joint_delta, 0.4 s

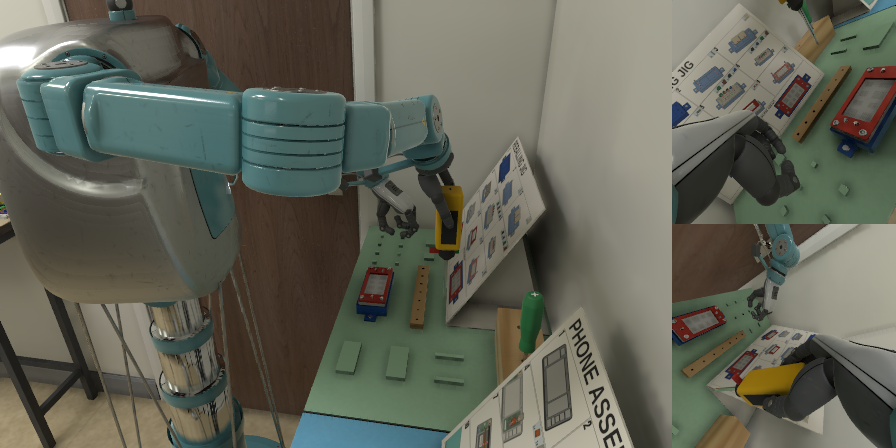R joints 91 35 -100 97 75 -39 -15, 529 -72 258, 35 -8 -93, 23 97 0, 36, tips 17 20 124, 21 70 125, 3 72 125. L joints 26 36 -40 93 42 -53 0, 482 198 70, 0 -1 -100, -84 54 -1, 5, tips 17 -32 107, 18 -61 107, 7 -44 74. Torso joints 459. Base. Camera 328 -820 624, 1 89 -45, 100 -4 -6

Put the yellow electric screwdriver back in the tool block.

R474507550312688479233485t501531491i499480494m501489497 L500500500499500501499501t500500500i500500500m500500500
